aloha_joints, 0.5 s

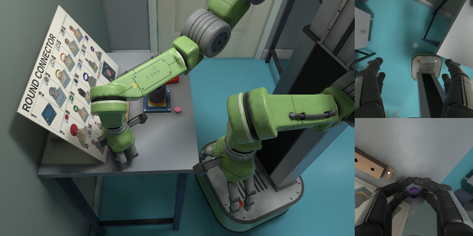R joints -18 35 6 48 145 109 59, 594 -29 15, -1 0 -100, -24 97 0, 0, tips 18 -9 143, 18 5 141, -18 18 146, -18 -18 146. L joints 1 -41 83 72 118 151 -153, 404 201 154, 0 0 -100, 0 -100 0, 126, tips 18 74 147, 18 -74 147, -18 -74 147, -18 74 147. Torso joints 739. Base. Camera 627 383 749, -26 -52 -81, -92 40 4
[0.010, -0.717, 1.443, 1.261, 2.054, 2.629, -2.669, 1.00, 0.018, 0.074, 0.147, 0.018, -0.074, 0.147, -0.018, -0.074, 0.147, -0.018, 0.074, 0.147, -0.317, 0.616, 0.110, 0.840, 2.526, 1.909, 1.033, 0.00, 0.018, -0.009, 0.143, 0.018, 0.005, 0.141, -0.018, 0.018, 0.146, -0.018, -0.018, 0.146, 0.739, 0.000, 0.000, 0.000]

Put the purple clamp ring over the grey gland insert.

[0.010, -0.719, 1.443, 1.263, 2.053, 2.629, -2.669, 1.00, 0.018, 0.074, 0.147, 0.018, -0.074, 0.147, -0.018, -0.074, 0.147, -0.018, 0.074, 0.147, -0.282, 0.328, 0.367, 1.126, 2.303, 2.289, 0.786, 0.00, 0.018, -0.008, 0.142, 0.018, 0.003, 0.141, -0.018, 0.000, 0.140, -0.018, 0.000, 0.140, 0.739, 0.000, 0.000, 0.000]
